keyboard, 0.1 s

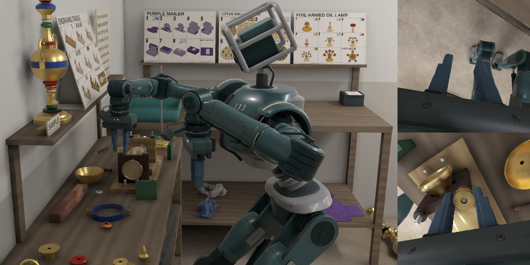R -267 523 1771, 0 100 0, -95 0 32, 28. L 0 470 1303, 1 100 0, -24 0 97, 32. Base. Camera 1420, 0 25 97, 100 -1 0

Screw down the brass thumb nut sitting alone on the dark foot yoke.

R> z11
